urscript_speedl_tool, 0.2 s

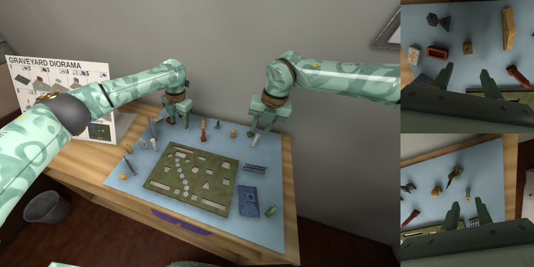R 207 379 357, -1 100 0, 94 1 -34, 33. L -85 425 441, -1 100 0, 83 1 -56, 57. Base. Camera 1281, 0 74 67, 100 0 0

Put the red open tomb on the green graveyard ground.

speedl(in_tool([0.000, 0.000, 0.000, 0.00, 0.00, 0.00]), a=5) # right
rq_move(179) # right
speedl(in_tool([0.001, -0.009, -0.042, 0.00, 0.00, 0.35]), a=5) # left
rq_move(169) # left
set_base([0.000, 0.000, 0.00])
